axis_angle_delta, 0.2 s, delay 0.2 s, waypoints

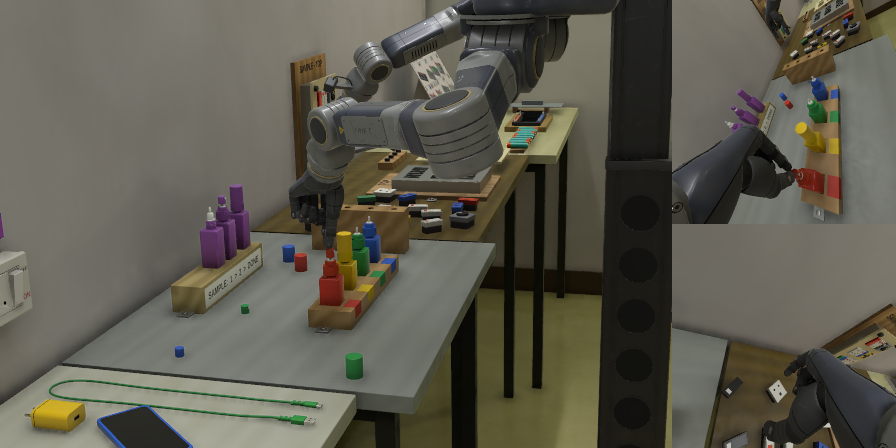R 540 -371 169, 0 0 -100, 88 -48 0, 47, tips 15 4 124, 15 89 125, 6 43 74, -10 40 66, -22 39 60. L 372 200 144, 0 0 -100, -61 79 0, 0, tips 15 -38 125, 17 -53 126, 7 -43 74, -10 -40 66, -22 -39 59. Base. Camera -117 1641 576, 30 -92 -26, -95 -30 -4

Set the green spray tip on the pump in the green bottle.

right position: -0.1 0.0 0.1; rotation: -0.46 0.28 0.84 0.3; gripper: 4.7; thumb: 0.0 0.1 0.0; index: 0.0 0.0 0.0; middle: 0.0 0.0 -0.1; ring: 0.0 0.0 0.0; little: 0.0 0.0 0.0
left position: 10.4 -0.2 -1.1; rotation: 0.01 0.01 -1.00 9.3; gripper: 1.3; thumb: 0.1 1.1 0.0; index: -0.2 -1.4 0.0; middle: 0.0 0.0 0.0; ring: 0.0 0.0 0.0; little: 0.0 0.0 0.0
base: 0.0 0.0 0.0
